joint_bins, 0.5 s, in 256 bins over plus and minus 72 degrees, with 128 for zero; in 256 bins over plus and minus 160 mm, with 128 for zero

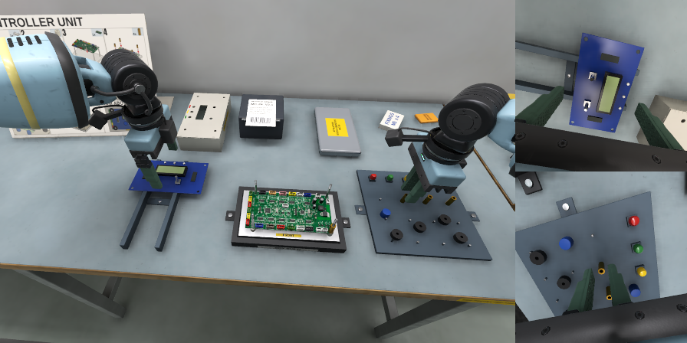R joints 114 51 -97 95 87 -81 -43, 536 -300 846, 0 0 -100, 100 -4 0, 21. L joints 126 39 -110 89 -83 76 -43, 562 241 867, -1 0 -100, 100 -1 -1, 105. Torso joints 392. Base. Head 4 50. Camera 196 5 1291, 64 5 -77, 7 -100 0

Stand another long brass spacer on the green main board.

126 128 128 127 127 129 128 50 128 128 128 128 128 128 128 244 128 128 128 128 128 128
